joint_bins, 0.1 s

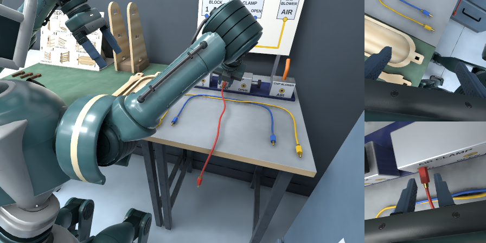R joints -28 135 2 86 -34 34 2, 564 -448 911, 54 9 -84, -12 -98 -17, 30. L joints 108 4 -57 96 -74 95 -161, 307 -109 1089, 5 -44 -90, -99 -12 0, 110. Torso joints 235. Base. Camera -222 -443 1288, 78 18 -60, 21 -98 -1

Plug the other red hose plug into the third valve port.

148 124 116 137 125 135 127 117 128 128 128 128 128 128 128 255 128 128 128 128
